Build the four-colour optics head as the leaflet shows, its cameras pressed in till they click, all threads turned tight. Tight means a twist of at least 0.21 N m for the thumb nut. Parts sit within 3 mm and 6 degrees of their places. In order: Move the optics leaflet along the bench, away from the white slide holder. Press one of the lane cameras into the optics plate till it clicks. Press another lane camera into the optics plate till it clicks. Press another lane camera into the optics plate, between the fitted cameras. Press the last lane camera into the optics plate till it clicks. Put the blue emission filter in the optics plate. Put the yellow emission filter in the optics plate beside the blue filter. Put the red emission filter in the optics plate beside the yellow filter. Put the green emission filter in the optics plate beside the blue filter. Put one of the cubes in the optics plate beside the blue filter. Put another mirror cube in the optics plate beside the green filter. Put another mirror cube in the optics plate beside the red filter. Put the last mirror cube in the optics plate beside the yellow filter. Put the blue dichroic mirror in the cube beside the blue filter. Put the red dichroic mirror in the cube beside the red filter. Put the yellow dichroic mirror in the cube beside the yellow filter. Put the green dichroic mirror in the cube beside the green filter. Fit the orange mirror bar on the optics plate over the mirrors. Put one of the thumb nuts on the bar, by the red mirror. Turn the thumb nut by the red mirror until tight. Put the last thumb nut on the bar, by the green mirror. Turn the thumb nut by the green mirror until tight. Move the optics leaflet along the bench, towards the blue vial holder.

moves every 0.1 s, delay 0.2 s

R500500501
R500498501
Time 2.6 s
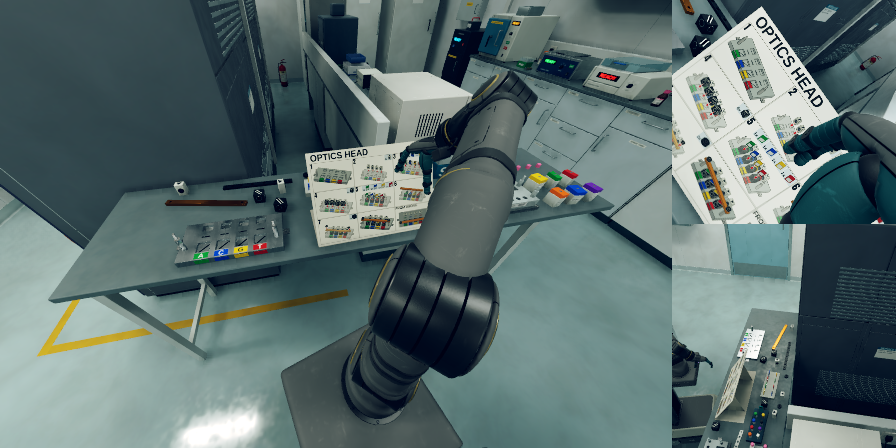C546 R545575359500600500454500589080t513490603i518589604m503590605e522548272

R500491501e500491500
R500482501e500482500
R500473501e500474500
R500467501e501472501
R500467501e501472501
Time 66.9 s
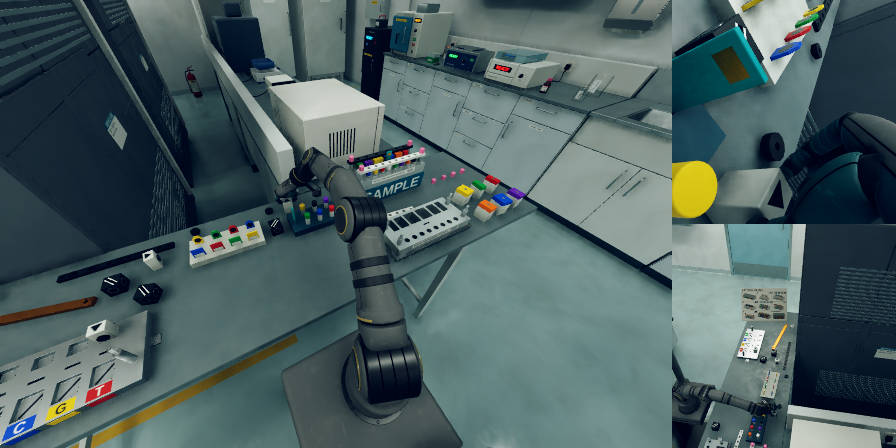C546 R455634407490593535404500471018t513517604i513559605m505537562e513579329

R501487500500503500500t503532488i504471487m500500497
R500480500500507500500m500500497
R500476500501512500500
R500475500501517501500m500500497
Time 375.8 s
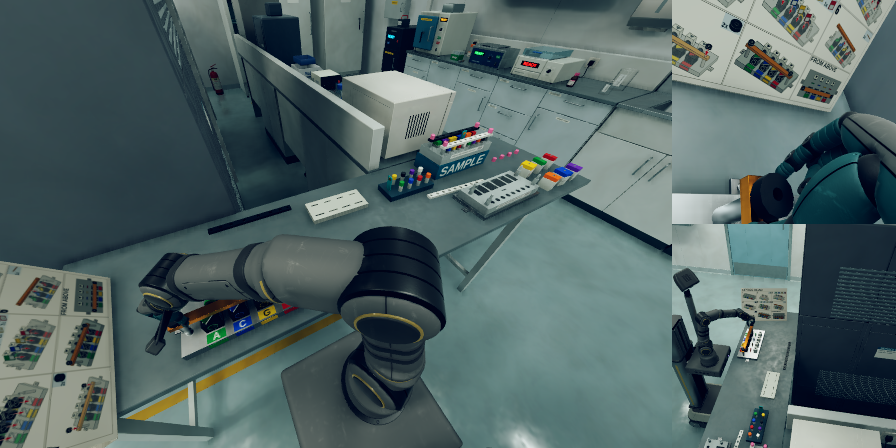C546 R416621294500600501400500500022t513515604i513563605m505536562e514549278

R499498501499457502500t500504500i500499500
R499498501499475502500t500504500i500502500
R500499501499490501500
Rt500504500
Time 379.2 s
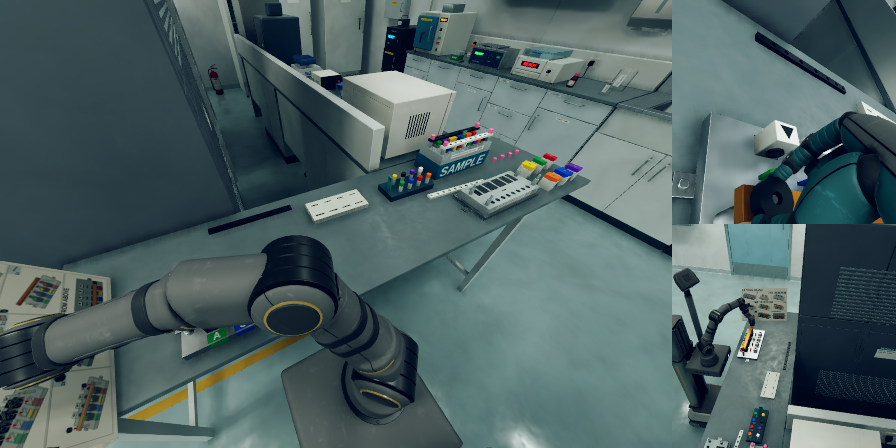C546 R415621294498600500494500600017t511520604i514561605m505538553e495555281

R502499500502432500500t502494500m500499506
R502499500501439500500t501499500m500500505
R501499501501445501500m500500504
R500499502501449501500
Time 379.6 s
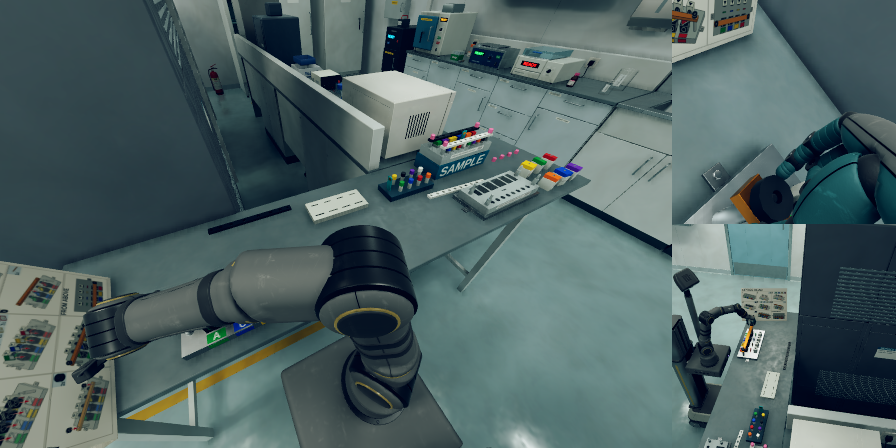C546 R415621294500600500421500561025t512513604i513564605m505536560e511549277

R499498503501452501500
R499498504501454501500
R499498503500452501500
R499498502500447501500
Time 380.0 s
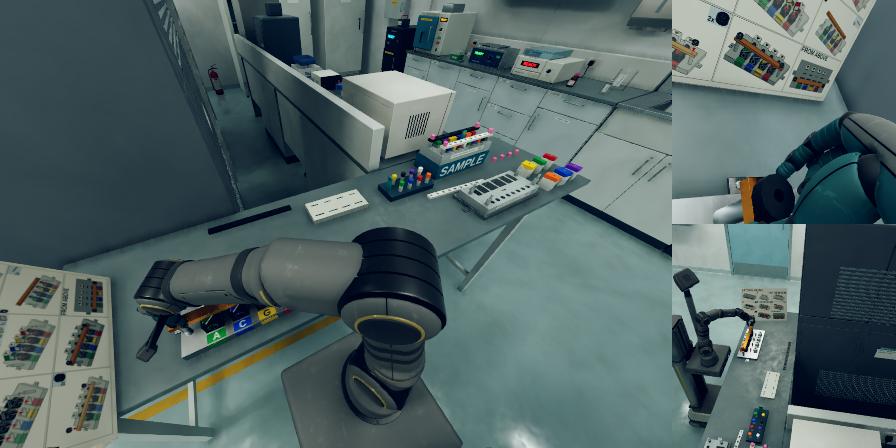C546 R416621294500600501401500516024t512514604i513564605m505536562e514549277

R499498501500440501500t500504500i500497500
R499498501499434501500t500505500i500496500
R499499501499437501500
R500499502499456501500t500504500i500496500
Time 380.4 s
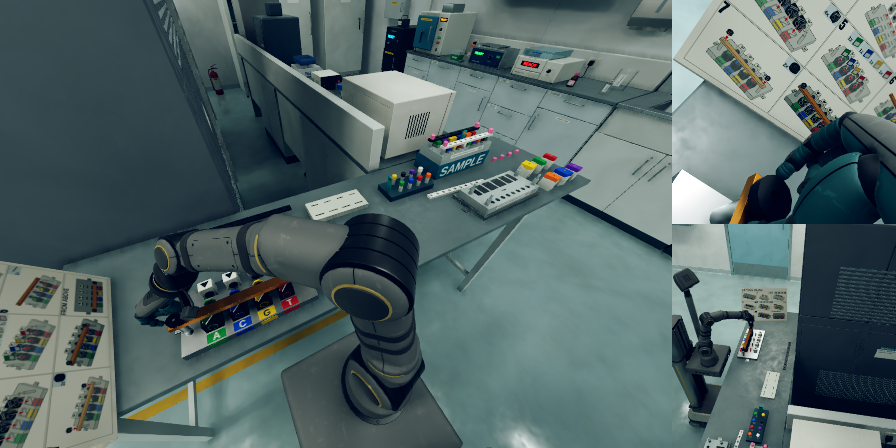C546 R415621294499600502411500454020t512516604i513562605m505536562e509551285

R501499501499477500500t500504500
R501499501500492500500t500499500i500496500
hold
Ri500497500
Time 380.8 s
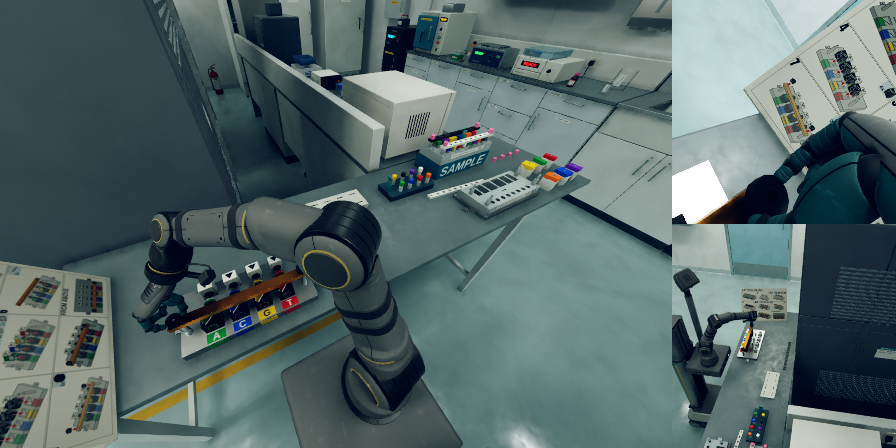C546 R415621294498600501435499424016t513519604i513559605m505536562e503554293

R501500501i500496500
R501500501499516500500t501507499i501495499
R501500500499539500500t502517496i502486496m500500498
R501499501499557500500t502524493i503480492m500500497
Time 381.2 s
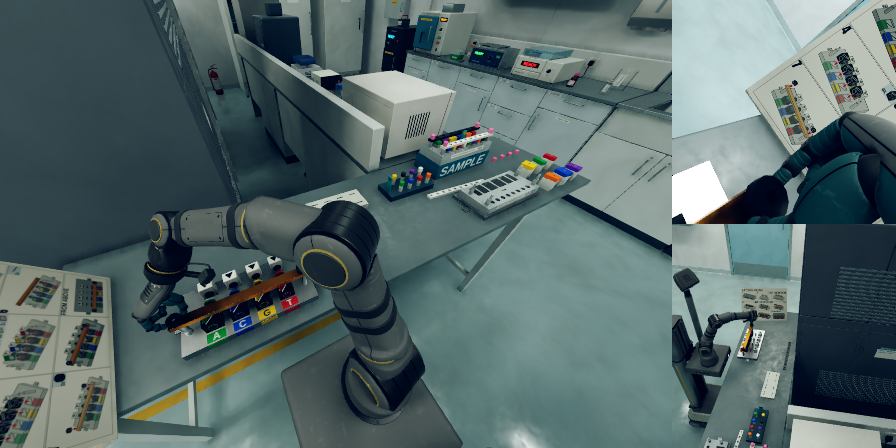C546 R415621294498600500429499429015t513519604i513556605m505536562e503554292

R502499500499564500500i503480492
R502499501499561501500t504524492i503477491m500500497
R501499500499555501500m500500497
R501499500500550501500t506523492
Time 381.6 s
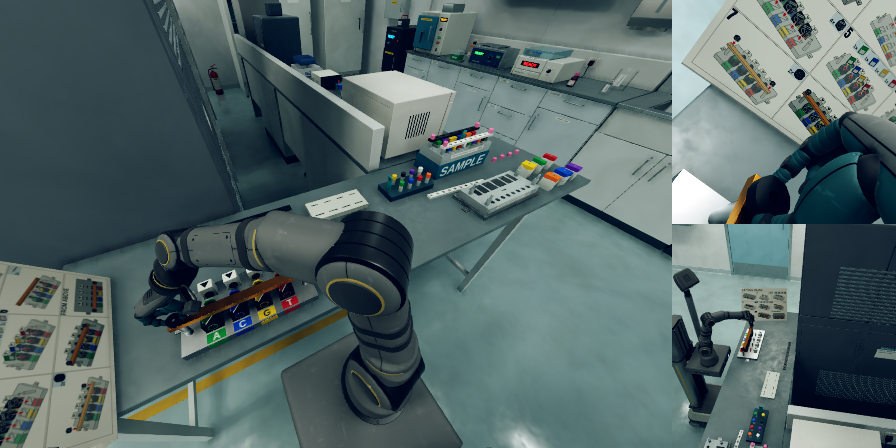C546 R415621294500600501401500483012t510522604i515555605m505536559e512549281

R501499500500547501500m500500497
R501499500500547501500
R500499500500549501500
R500499500500553501500m500500498
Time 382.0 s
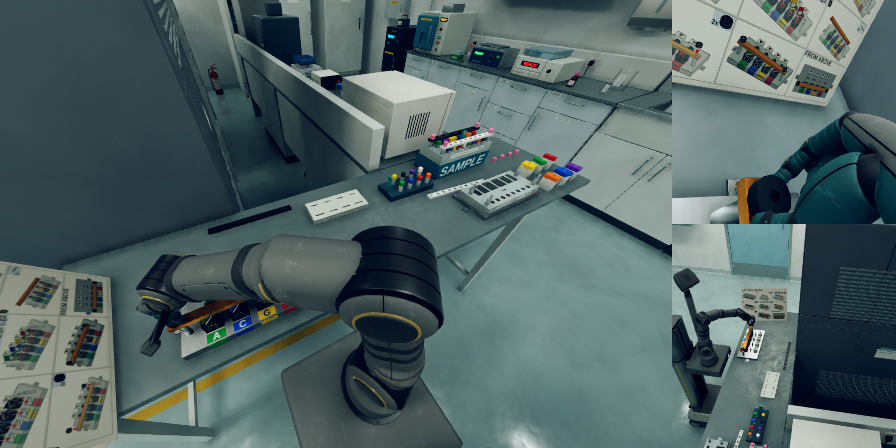C546 R415621294500600500410500544011t511522604i513556605m505536555e515549276

R500499500500560501500
R500498500501566501500
R500498500501571501500t506522492i504476490m500501499
R500499500501573501500
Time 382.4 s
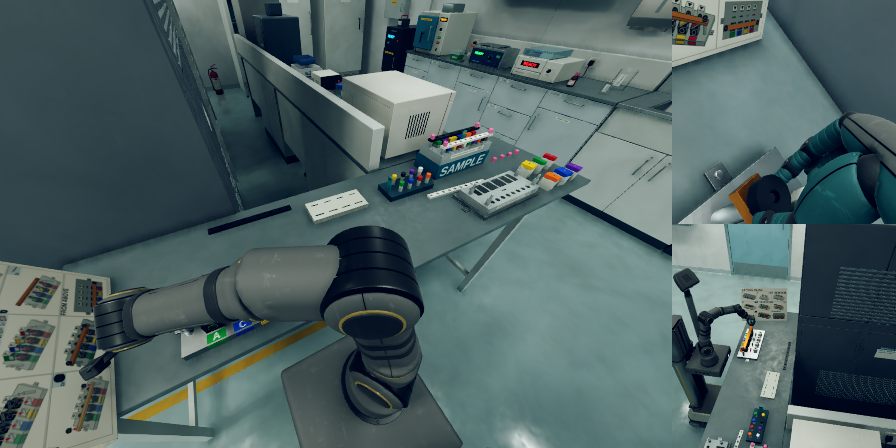C546 R415621294499600499449501586011t511522604i513556605m505536554e506550279

R500499500500573501500
R500499500500564500500
R500499500500543499500
hold
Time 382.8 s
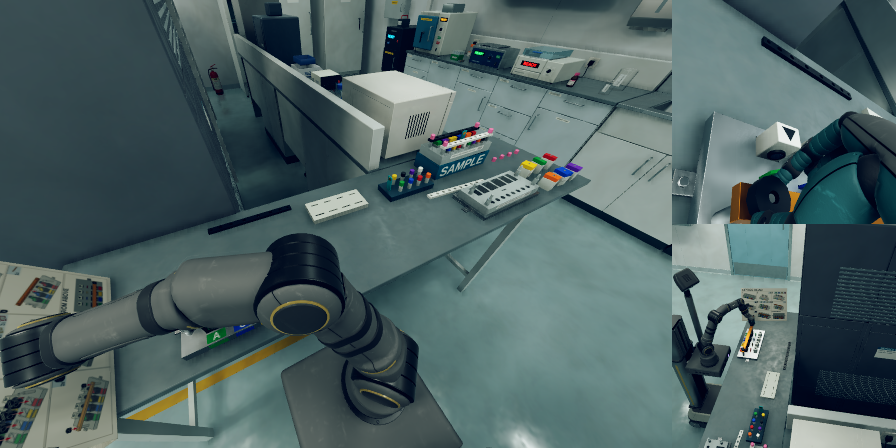C546 R415621294498600500527501596012t511522604i513556605m505537553e488559281

hold
hold
hold
Rt504514496i502485495
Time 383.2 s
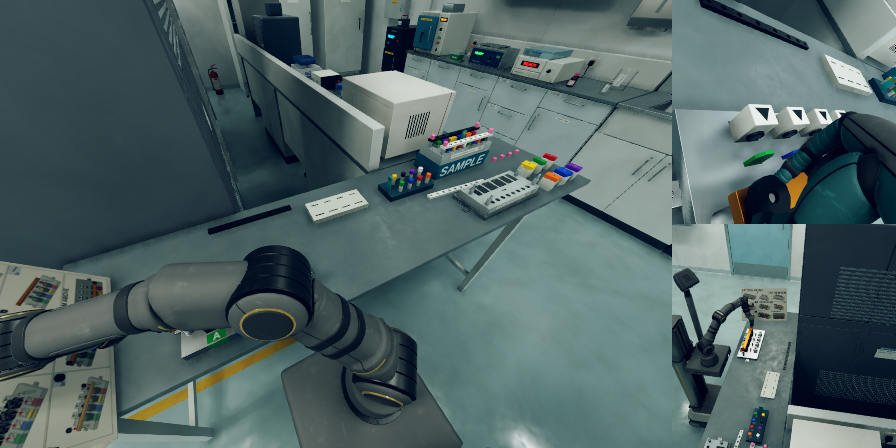C546 R415621294499600501545500590012t511522604i513556605m505537553e484562281

Rt500502500i500497500
Rt500499500i500501500
Rt500499500i500501500
R500499500t501498500i500501500
Rt500497500i500502500
Rt501493500i500506500m500499503
Rt501494500i500507499m500500505
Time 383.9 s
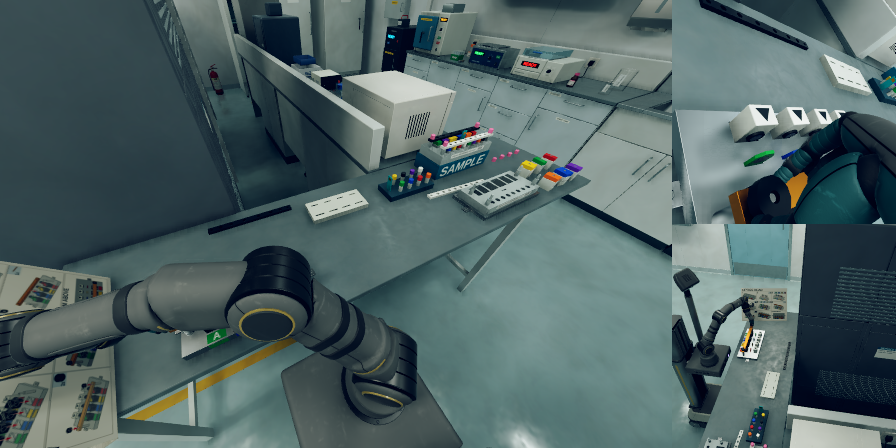C546 R415621294499600500545500590016t511519604i513560605m505537553e483562281

Ri500505500m500500505
Rt501499500i500501500m500500505
R501500501500492500500m500500504e506496503
R501499501500470500500m500500504
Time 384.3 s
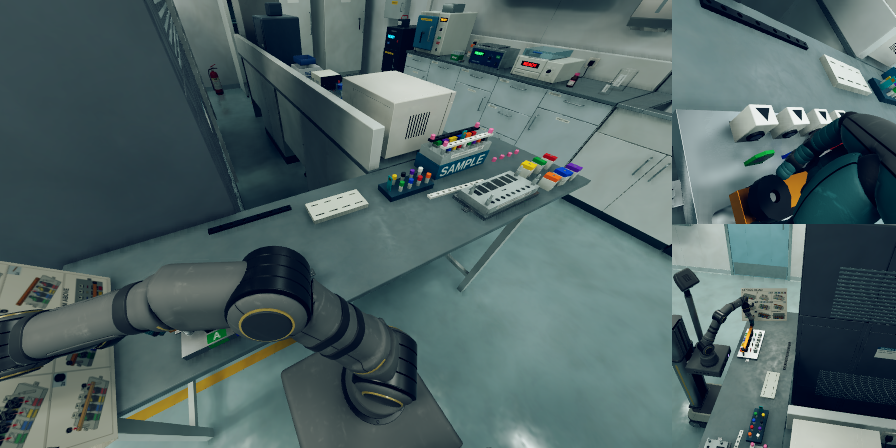C546 R415621294499600500545500590025t512514604i513566605m505537558e483562281

R501499501501449500500
R501498501501435500500
R501499500501429500500
R501499500501428500500
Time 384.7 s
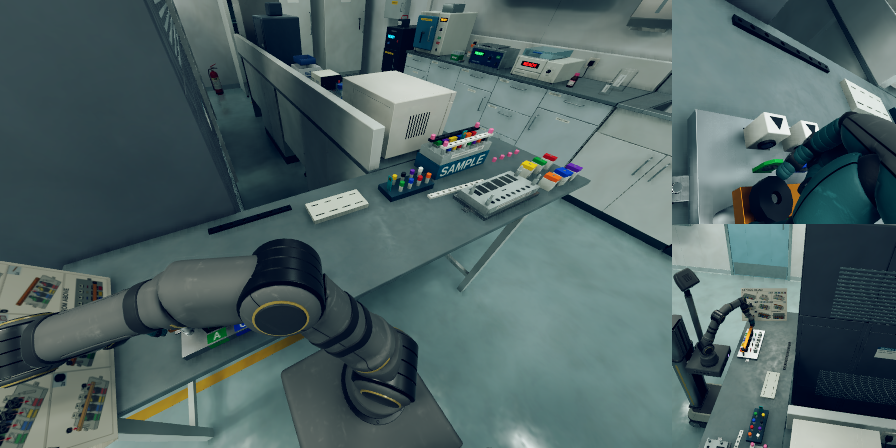C546 R415621294498600500510500599024t512514604i513565605m505537562e494556281

R502500500501430500500t501504500i500496500
R502499501501437500500i500495500
R501499502501444501500
R500498502501456502500t500504500i500495500
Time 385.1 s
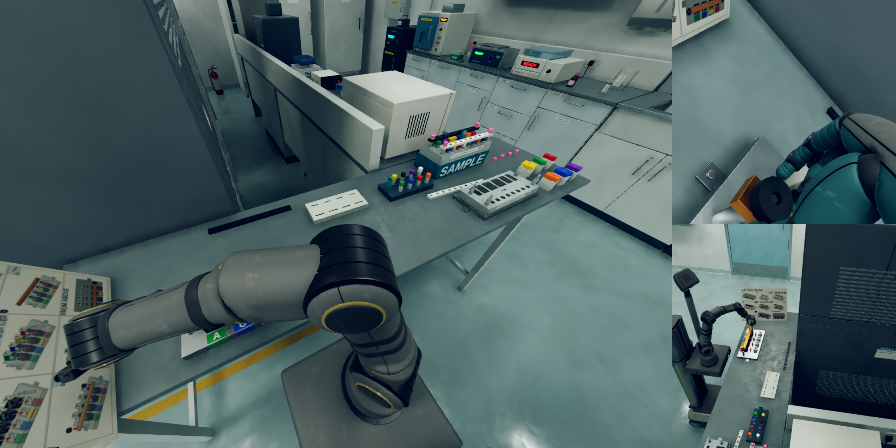C546 R415621294500600500435500576022t512516604i513563605m505537562e511549278

R499497503500473502500i500500501
R499498503500487501500i500501500
Rt500503501
Rt500498500i500498499
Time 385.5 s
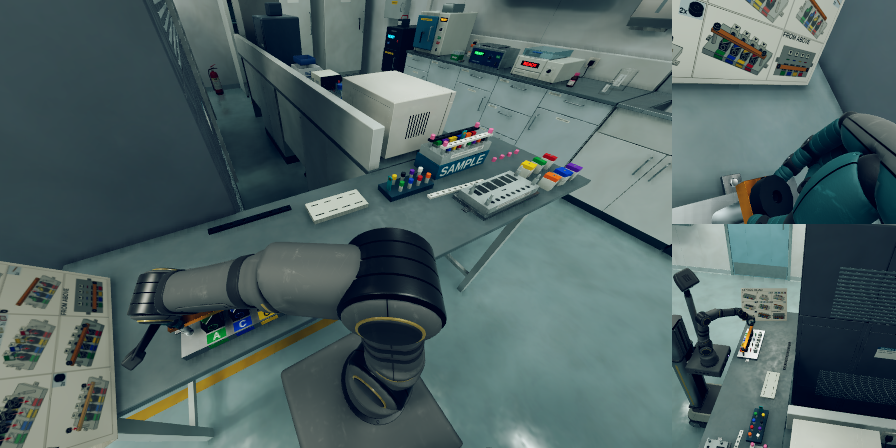C546 R415621294499600501407498537016t513519604i513560606m505537562e515549276

R501499501t501505499i501490498m500500499
Rt501515496i502481495m500500497
Rt502526491i504474490
R501499501500502500500t502527490i504473489m500500497
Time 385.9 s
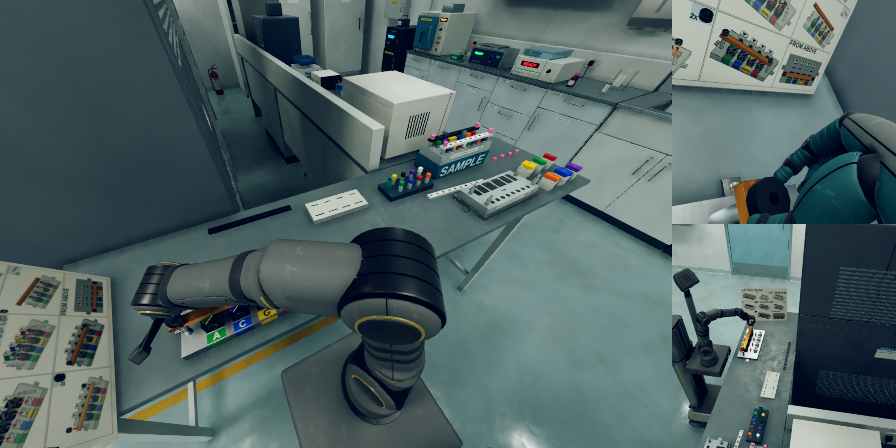C546 R415621294499600501407499536014t513520604i513557605m505537562e515549276

R501500500499515500500t503527490m500500497
R501500500499530500500i505473489
R500500500499543500500m500500497
R500499501500555501500
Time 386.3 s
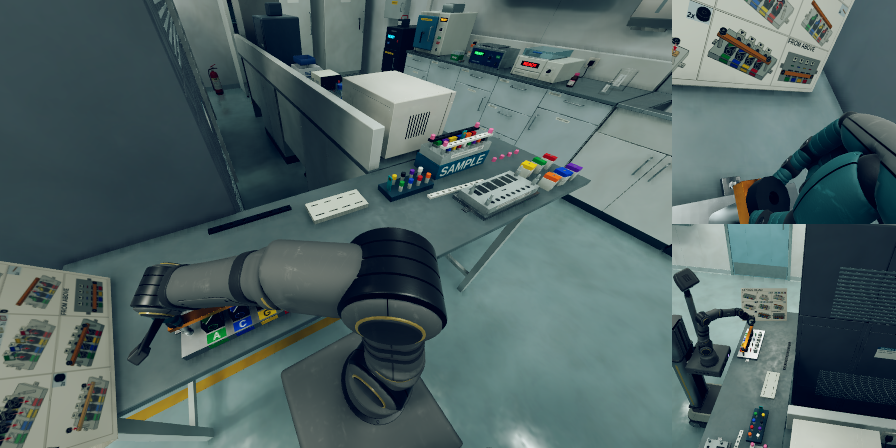C546 R415621294499600500410499544012t512522604i514556605m505537558e514549276

R500499502500564501500
R501499502500570501500t507526490m500500498
R501499501500573501500
R502499501500574500500
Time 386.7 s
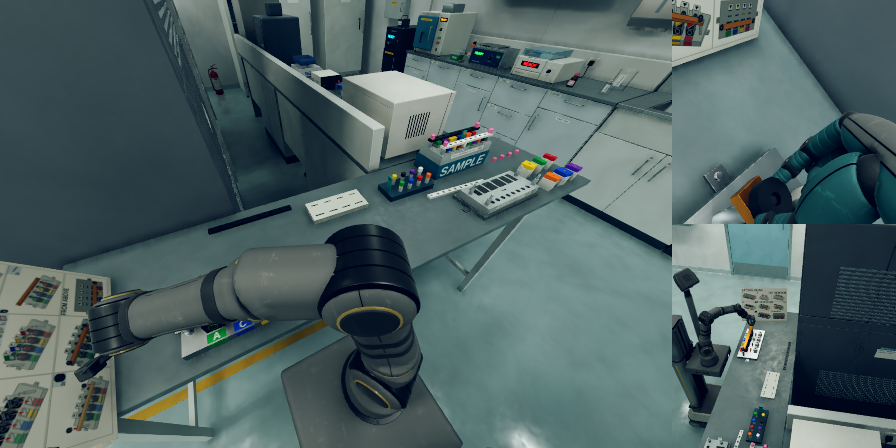C546 R415621294499600499461500592011t507522604i514555605m505537555e503551280

R503499500500570500500t513527490m500501498
R503499499500550499500t517527490
R501499500500493500500
Rt522527490
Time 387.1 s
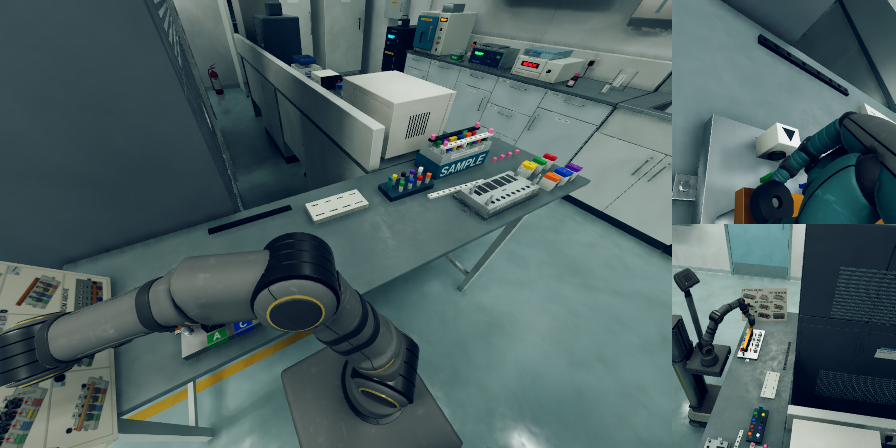C546 R415621295497600500530501595010t501523602i515554605m505538553e486561282

hold
R501499500
Rt519528489i503475489
Rt514523492i502479491
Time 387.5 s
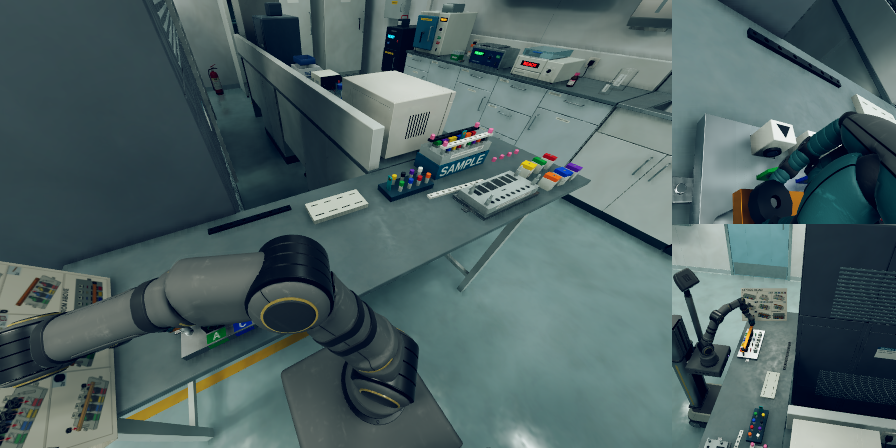C546 R414621295497600500516500599012t505522603i514554605m505538553e490558282

Rt506509499i500492498
R501498500t499500500i501500500
Rt500499500i501501500
Rt501499500i501502500
Rt501498500i500502500
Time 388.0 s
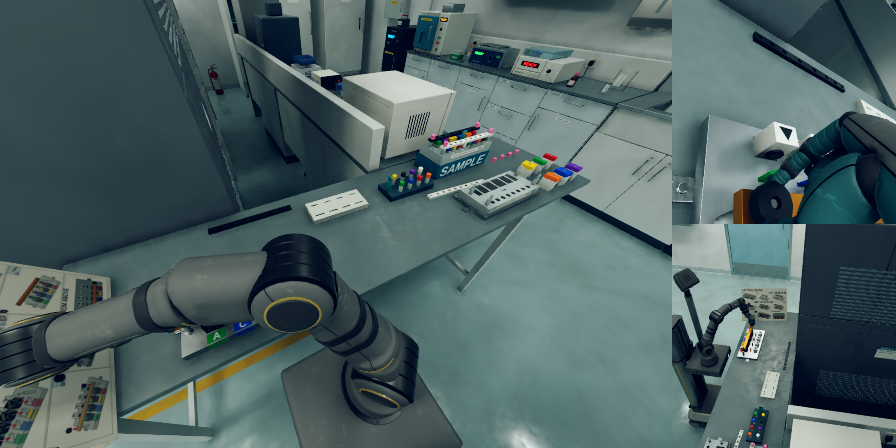C546 R415621295497600500515500599014t503520604i514556605m505538553e491557282

Rt502494500i500504500m500500501
Rt505491500i499510500m500499504
Rt506493501i498510500m500498506
Rt506497501i498506500m500499506
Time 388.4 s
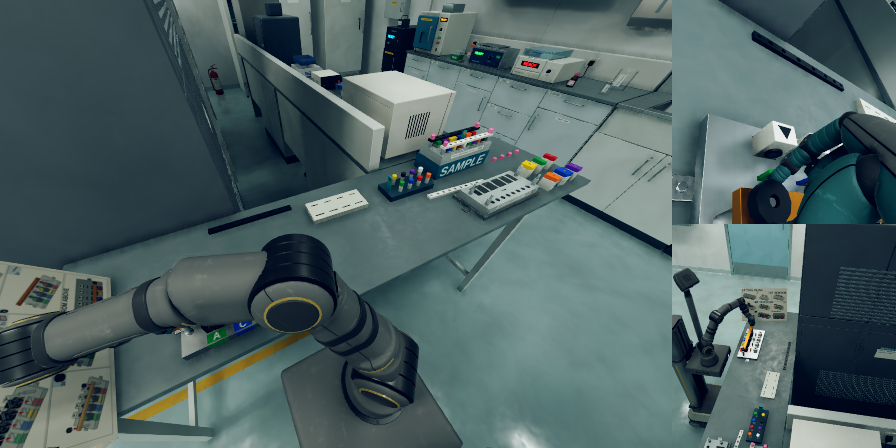C546 R415620295497600500516501599021t505515604i515561605m505538554e490557282

Rt504500501i499501500m500500505
R500497501t503501500m500500504
R500492501e500493501
R501484501e500485501
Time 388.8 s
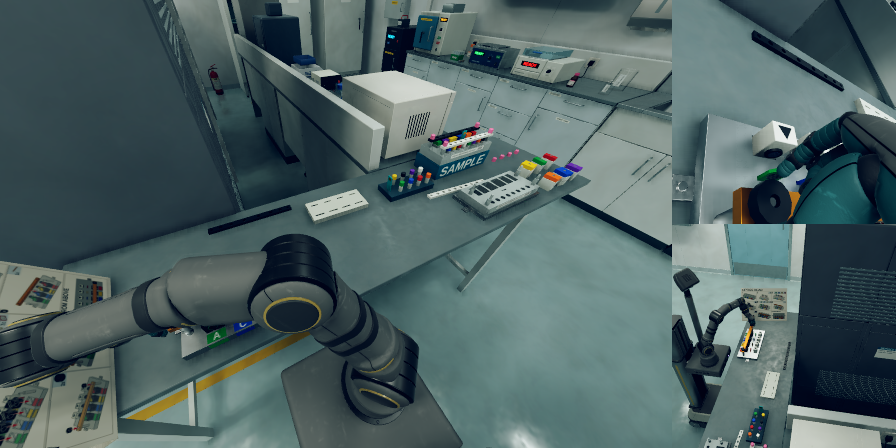C546 R415620295497600500516501599027t511512605i513567605m505537561e490558282

R501475501e500477501
R501468501e501473500
R501467501e501472499
R501470501e500473499
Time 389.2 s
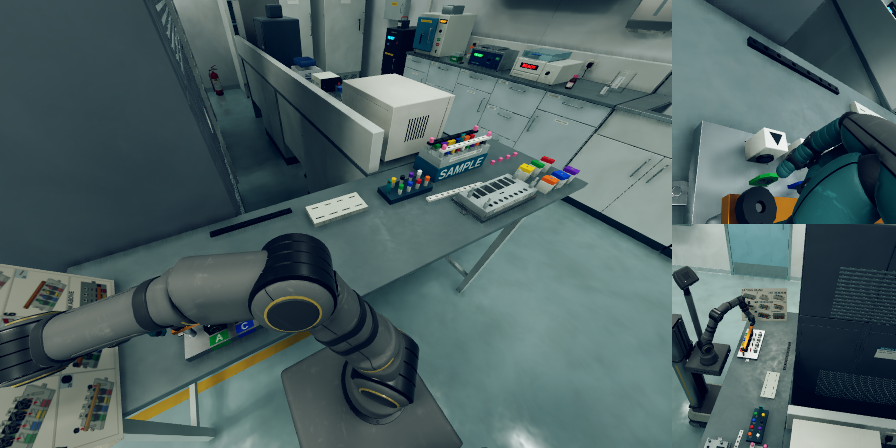C546 R415619295497600500516501599026t512513604i513566605m505536562e491557282

R501473501e500474500
R501474501e500474500
R500474501e499474500
R501476501e499474500
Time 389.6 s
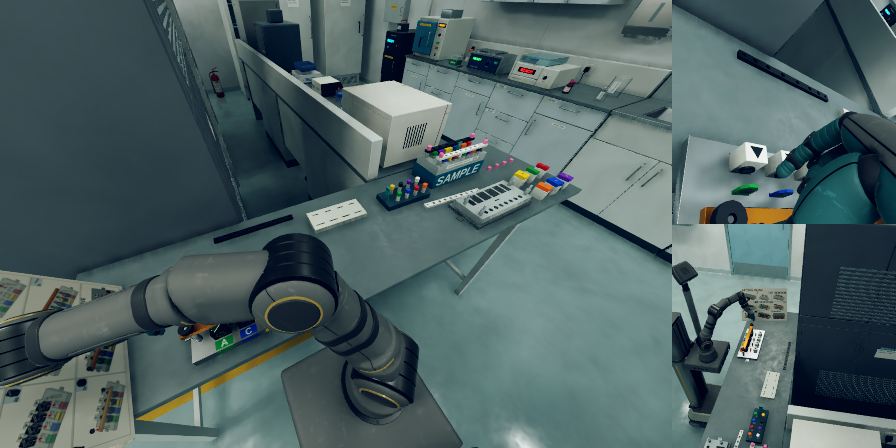C546 R415618295497600500516501599026t512513604i513566605m505536562e491558282

R501483501e498477501
R501491501
hold
hold
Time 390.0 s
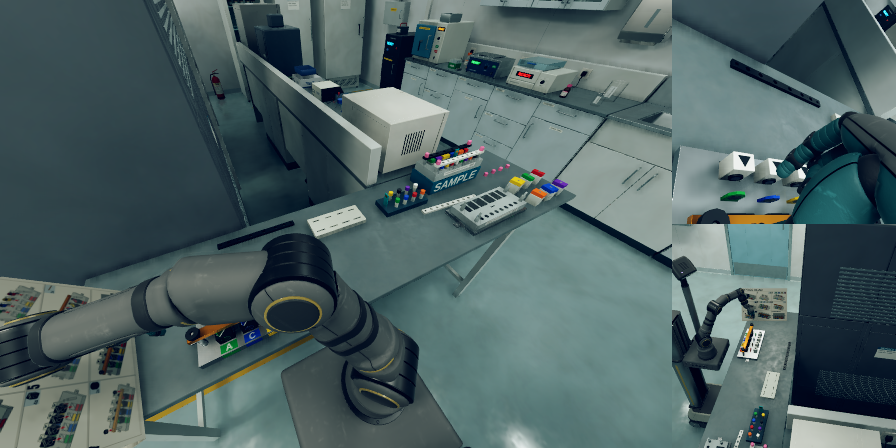C546 R415621295498600500516501599026t512513604i513566605m505536562e490558282

hold
R501490501499496500500t501495500i500504500
R501482502499491500500
R501473502498487500500t500496500
R501469502498484500500
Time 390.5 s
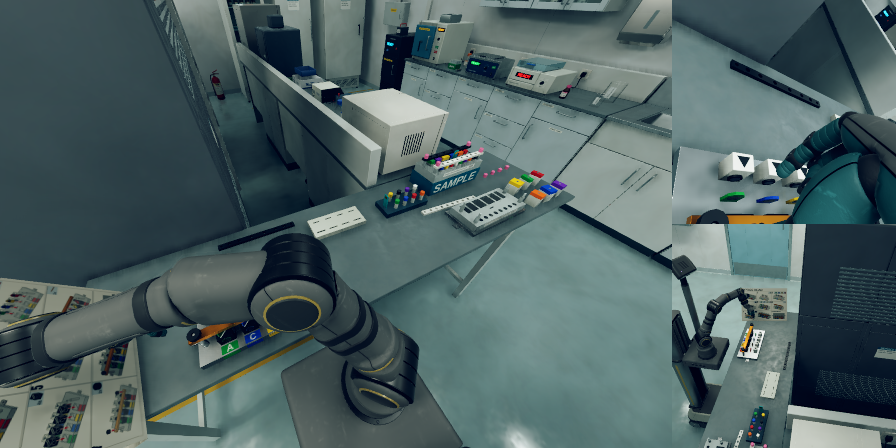C546 R415618295498600499512501599030t513510604i513569605m505536562e492557282

R500464502498481500500
R500460502498478500500
R500457503497477500500
R500455504497477500500
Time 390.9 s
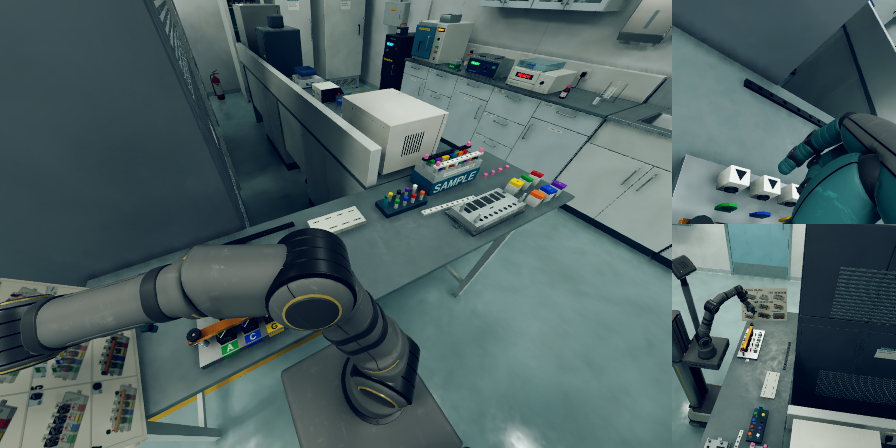C546 R414609295498600497495503600032t513508604i513570605m505536562e498554281

R499455505497477499500
R499455506497476499500
R498456507497476499500
R497456509498476499500
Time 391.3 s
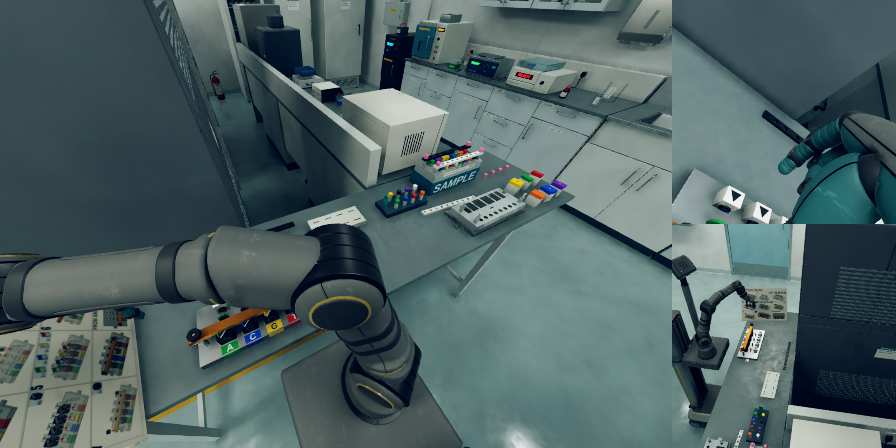C546 R414593296501600493465507594032t513508604i513570605m505536562e504551280

R496458511498477499500
R494460514498477498500
R491466520498477498500
R488472526498477498500
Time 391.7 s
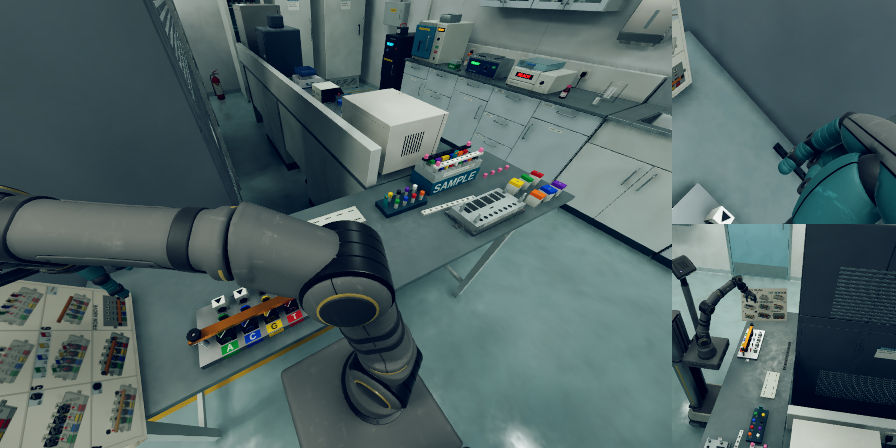C546 R412579299504599491442510581032t513508604i513570605m505536562e503552282

R485483532498477498500
R484491535498478498500
R486498533499481498500
R489500526499485499500
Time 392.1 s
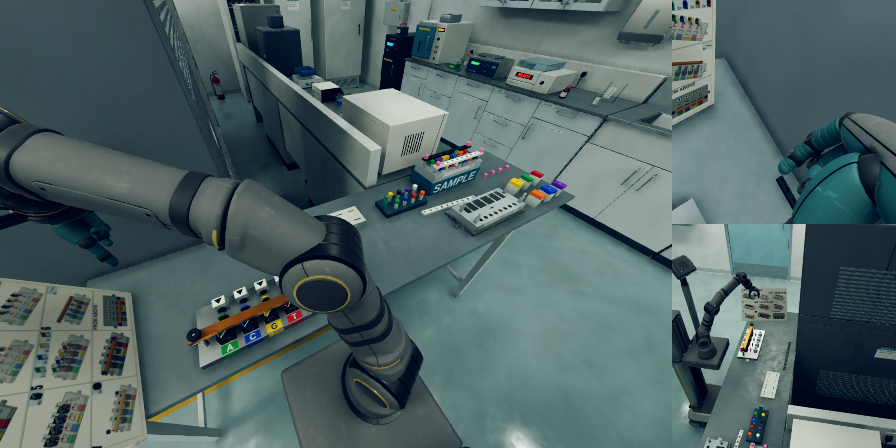C546 R408571308510599490423514562032t513508604i513570605m505536562e495556289

R494500516
R497499508500495500500
hold
hold
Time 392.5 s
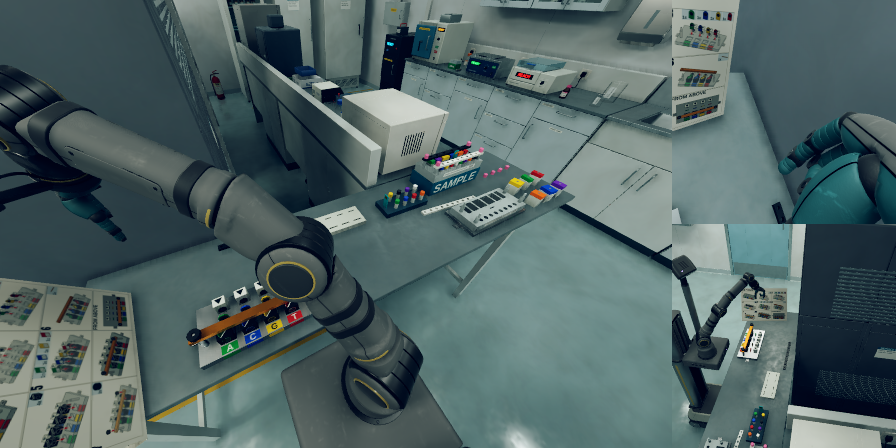C546 R405571314512599491415515551032t513508604i513570605m505536562e489561292

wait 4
R502499501
hold
hold
hold
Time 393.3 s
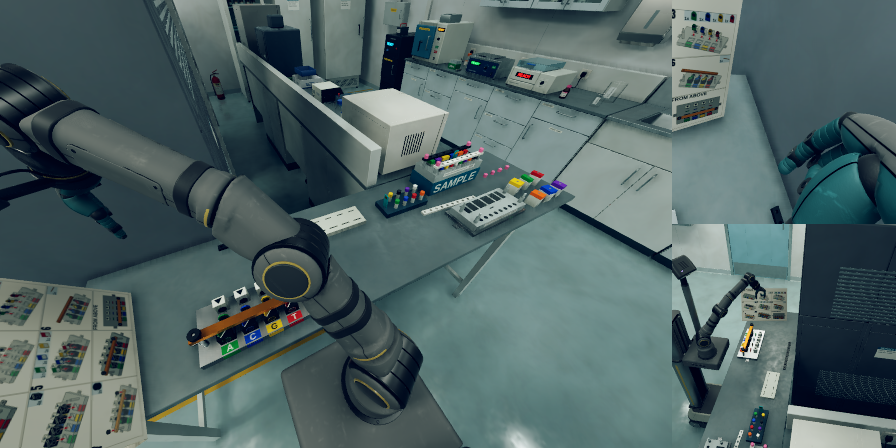C546 R405571314512599491415515551032t513508604i513570605m505536562e488561293

hold
B500506500
B500516500
B501528500
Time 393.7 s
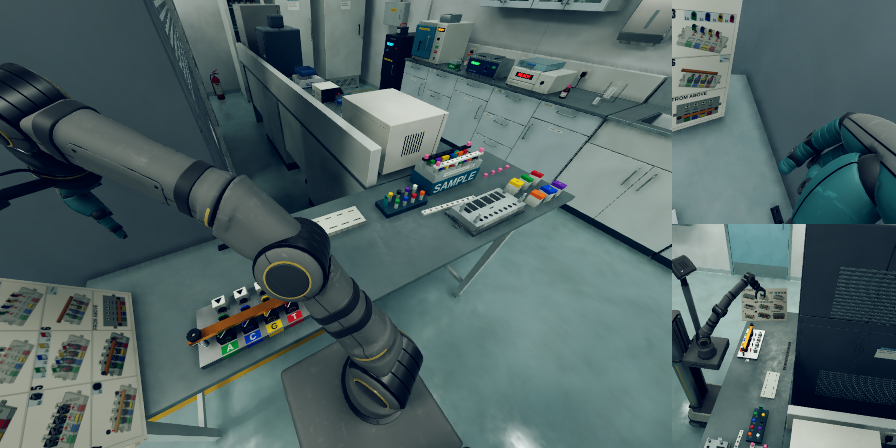C546 R405571314512599491415515551032t513508604i513570605m505536562e488561292

B501539500
B501549501
B500557501
B501563501
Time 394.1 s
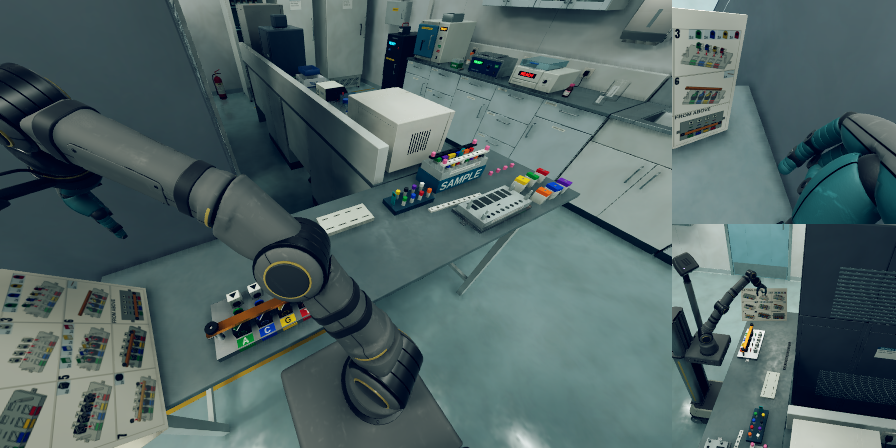C546 R405571314512599491415515551032t513508604i513570605m505536562e488561292

B501567500
B501569500
B501568500
B501566501
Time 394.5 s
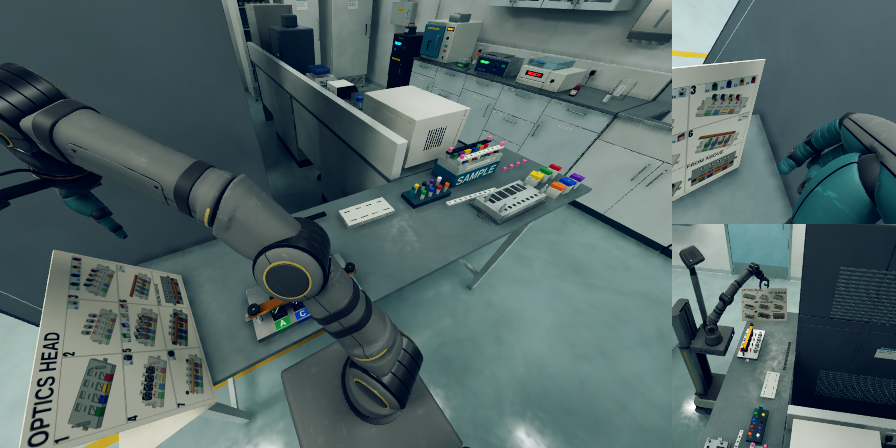C546 R405571314512599491415515551032t513508604i513570605m505536562e492561294

B501561501
B501554501
B501545500
B500535500
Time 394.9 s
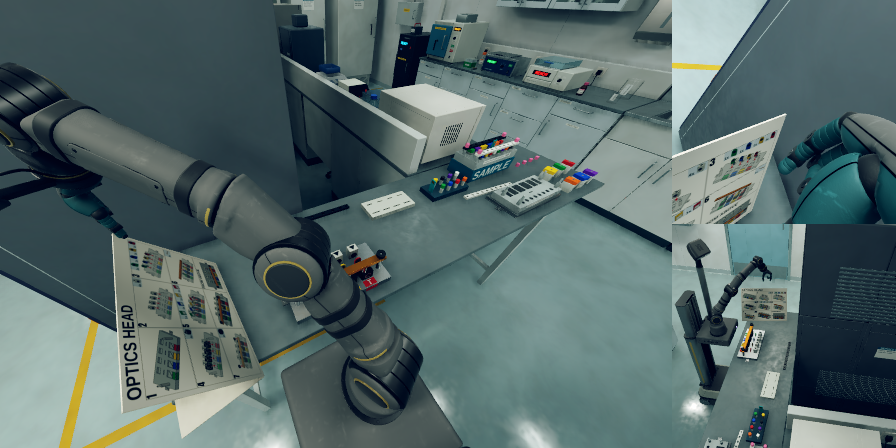C546 R405571314513599491415515551032t513508604i513570605m505536562e491561294

B500524500
B500512500
hold
hold
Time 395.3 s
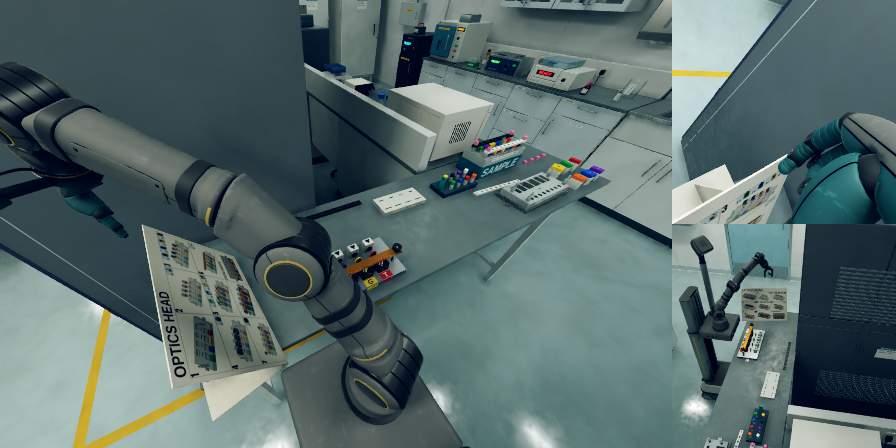C546 R405571315513599491415515551032t513508604i513570605m505536562e490561293

hold
hold
hold
hold
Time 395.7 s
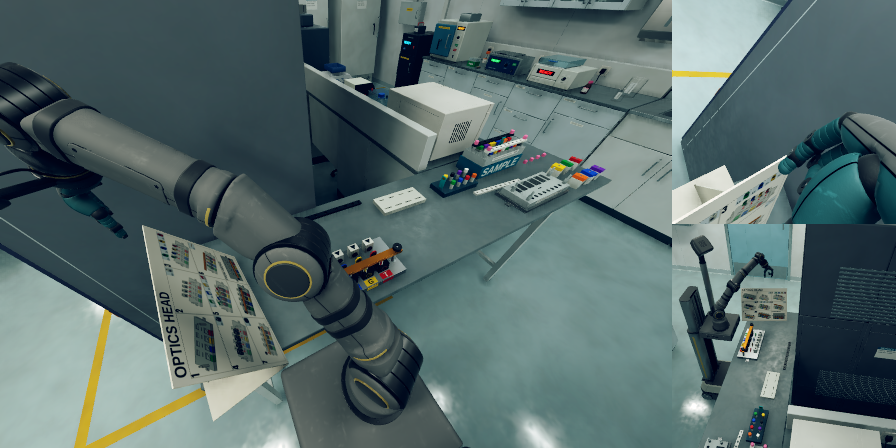C546 R405571314512599491415515551032t513508604i513570605m505536562e489561293

R503500498500496500500
R504500494500492499500
R507500488499487498500
R509500484499482498500
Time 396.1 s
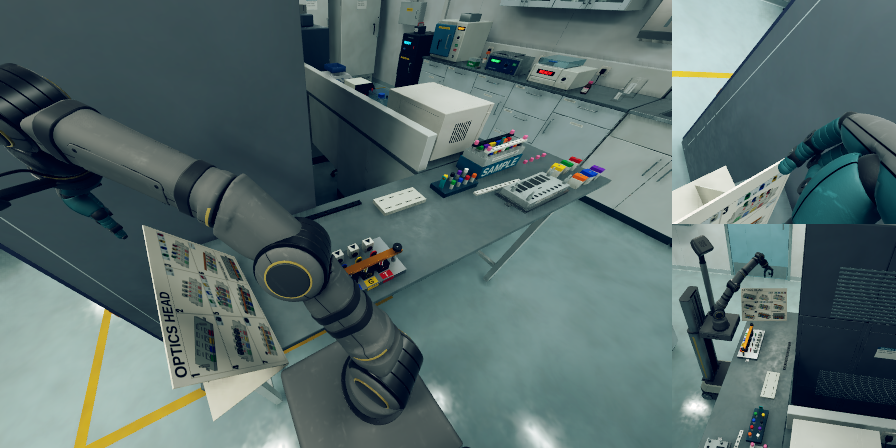C546 R405571313513599492413515548032t513508604i513570605m505536562e490561293

R510503482499479498500
R510507483499477498500
R508512486499477497500
R506516489499477497500
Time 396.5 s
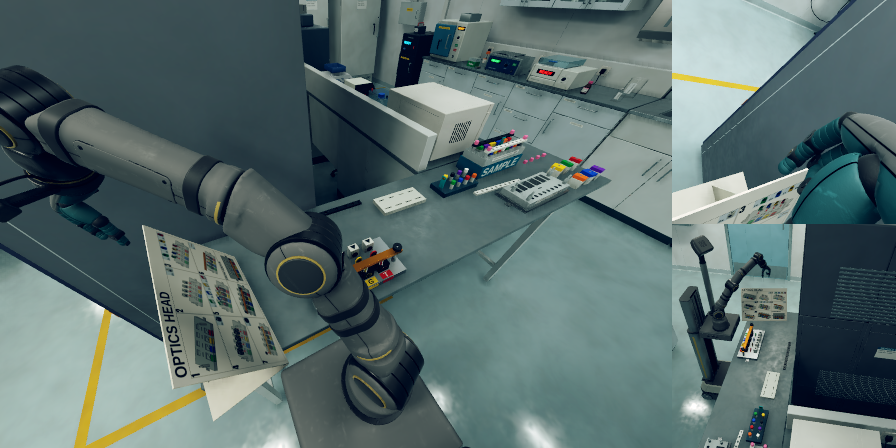C546 R409573307518598495405518524032t513508604i513570605m505536562e494558293

R504520492499477497500
R504521494500477497500
R503522496500476497500
R503523497500476497500
